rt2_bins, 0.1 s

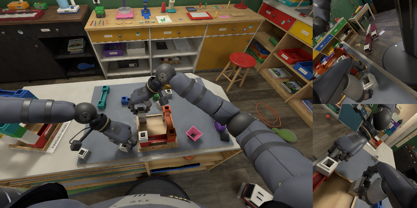R 449 98 116, -1 0 -100, -16 99 0, 30, tips 15 23 124, 23 68 126, 6 68 125, -10 43 56, -22 42 51. L 310 160 51, 0 0 -100, 17 98 0, 46, tips 15 -16 124, 23 -77 125, 6 -77 125, -10 -40 66, -21 -39 60. Base. Head 4 53. Camera 124 5 609, 60 4 -80, 7 -100 0

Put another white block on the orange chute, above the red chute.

0 128 128 125 128 128 128 214 128 128 128 128 128 128 128 128 128 128 128 128 128 128 128 128 128 124 128 128 128 153 128 127 128 128 130 128 128 130 128 128 128 128 128 128 128 128 128 128 128 128
